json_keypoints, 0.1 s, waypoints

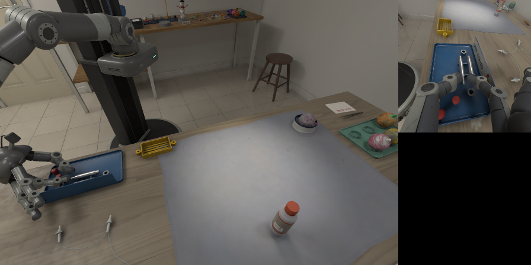R 239 -626 797, 75 34 -57, 48 -87 10, 9, tips 0 -17 176, 30 125 157, 0 15 178, -30 125 156. Base. Camera 770 -785 1273, -27 68 -68, 94 35 -3
{"arm": {"points": [149.1, -666.5, 865.6, 231.9, -613.0, 795.7, 245.7, -638.3, 798.7], "thumb": [0.0, -17.1, 175.8], "index": [30.3, 124.8, 156.6], "middle": [0.0, 15.1, 178.1], "ring": [-30.3, 124.9, 156.5]}, "base": [0.0, 0.0, 0.000]}

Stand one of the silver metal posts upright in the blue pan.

{"arm": {"points": [149.0, -665.3, 863.6, 231.8, -612.7, 792.9, 245.5, -638.7, 795.7], "thumb": [0.0, -17.9, 176.5], "index": [30.3, 124.8, 156.7], "middle": [0.0, 15.7, 177.5], "ring": [-30.3, 125.9, 156.5]}, "base": [-0.3, 0.0, 0.000]}
